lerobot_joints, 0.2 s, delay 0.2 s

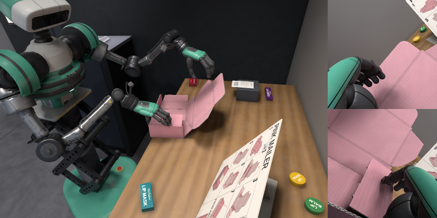R joints 28 13 -43 112 -2 -75 43, 504 20 78, 21 15 -97, 97 13 23, 85, tips 15 0 126, 21 97 127, 5 104 125, -12 98 122, -28 98 106. L joints 53 21 -16 90 32 -74 2, 670 187 239, 29 -8 -95, -91 28 -30, 63, tips 15 -8 124, 21 -86 125, 4 -85 125, -13 -86 121, -27 -88 109. Torso joints 256. Base. Camera 822 -647 649, -32 76 -57, 94 33 -9
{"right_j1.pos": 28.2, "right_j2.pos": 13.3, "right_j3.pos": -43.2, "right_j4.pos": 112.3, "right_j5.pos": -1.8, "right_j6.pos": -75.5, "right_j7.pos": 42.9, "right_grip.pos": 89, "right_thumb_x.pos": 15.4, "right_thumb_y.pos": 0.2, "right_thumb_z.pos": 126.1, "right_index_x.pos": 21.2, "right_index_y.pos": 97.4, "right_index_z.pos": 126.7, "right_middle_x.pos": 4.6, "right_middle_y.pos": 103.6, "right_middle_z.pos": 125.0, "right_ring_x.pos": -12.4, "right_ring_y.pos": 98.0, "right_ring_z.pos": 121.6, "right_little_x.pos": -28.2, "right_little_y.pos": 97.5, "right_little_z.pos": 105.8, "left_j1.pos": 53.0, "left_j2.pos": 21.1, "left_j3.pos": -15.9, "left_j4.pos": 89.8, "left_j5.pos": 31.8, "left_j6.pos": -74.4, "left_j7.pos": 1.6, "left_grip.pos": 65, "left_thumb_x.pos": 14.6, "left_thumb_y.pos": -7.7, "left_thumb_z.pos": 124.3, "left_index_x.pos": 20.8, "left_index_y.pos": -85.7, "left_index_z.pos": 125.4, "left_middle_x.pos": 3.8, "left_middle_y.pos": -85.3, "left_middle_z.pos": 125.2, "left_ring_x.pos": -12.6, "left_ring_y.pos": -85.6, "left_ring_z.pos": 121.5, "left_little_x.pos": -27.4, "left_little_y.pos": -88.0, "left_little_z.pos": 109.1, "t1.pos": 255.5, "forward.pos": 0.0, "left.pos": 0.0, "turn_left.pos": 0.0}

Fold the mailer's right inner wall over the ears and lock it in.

{"right_j1.pos": 28.3, "right_j2.pos": 13.0, "right_j3.pos": -43.1, "right_j4.pos": 111.0, "right_j5.pos": -1.0, "right_j6.pos": -76.0, "right_j7.pos": 42.7, "right_grip.pos": 74, "right_thumb_x.pos": 15.4, "right_thumb_y.pos": 8.8, "right_thumb_z.pos": 127.1, "right_index_x.pos": 21.2, "right_index_y.pos": 94.5, "right_index_z.pos": 127.6, "right_middle_x.pos": 3.6, "right_middle_y.pos": 97.6, "right_middle_z.pos": 126.0, "right_ring_x.pos": -12.4, "right_ring_y.pos": 97.7, "right_ring_z.pos": 121.6, "right_little_x.pos": -28.2, "right_little_y.pos": 98.1, "right_little_z.pos": 105.5, "left_j1.pos": 60.3, "left_j2.pos": 16.0, "left_j3.pos": -18.2, "left_j4.pos": 71.2, "left_j5.pos": 26.1, "left_j6.pos": -63.0, "left_j7.pos": 1.6, "left_grip.pos": 66, "left_thumb_x.pos": 14.6, "left_thumb_y.pos": -7.7, "left_thumb_z.pos": 124.3, "left_index_x.pos": 20.8, "left_index_y.pos": -85.7, "left_index_z.pos": 125.4, "left_middle_x.pos": 3.9, "left_middle_y.pos": -85.7, "left_middle_z.pos": 125.2, "left_ring_x.pos": -12.6, "left_ring_y.pos": -85.8, "left_ring_z.pos": 121.5, "left_little_x.pos": -27.5, "left_little_y.pos": -87.7, "left_little_z.pos": 108.8, "t1.pos": 255.2, "forward.pos": -0.1, "left.pos": 0.1, "turn_left.pos": 0.0}
